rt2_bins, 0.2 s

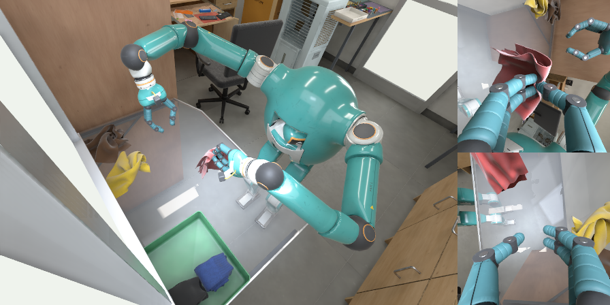R 533 -285 999, -8 39 -92, 98 -13 -14, 30, tips 0 -24 146, 12 23 147, -12 23 147. L 475 -74 984, -4 -85 -53, -6 -52 85, 0, tips 0 11 144, 12 -3 146, -12 -2 146. Base. Camera 814 227 1574, -50 -38 -78, -71 69 12

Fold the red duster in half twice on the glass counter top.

0 128 128 128 128 128 128 194 128 128 128 128 128 128 128 128 128 128 128 128 128 128 128 255 128 128 128 128 128 128 128 128 128 128 128 128
